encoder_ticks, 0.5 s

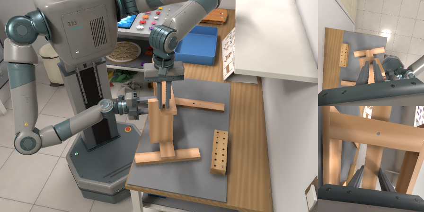R joints 31 24 -85 120 136 27 -19, 429 182 958, 47 89 1, -6 2 100, 50. L joints 116 27 -109 108 -73 75 48, 569 87 1125, 5 -3 -100, -46 -89 0, 15. Torso joints 772. Base. Camera 1152 -303 1818, -60 38 -71, 54 84 -1
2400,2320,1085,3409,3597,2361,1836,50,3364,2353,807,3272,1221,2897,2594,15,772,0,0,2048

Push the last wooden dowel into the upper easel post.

2399,2320,1086,3407,3584,2357,1830,40,3379,2337,821,3270,1240,2913,2608,15,772,0,0,2048
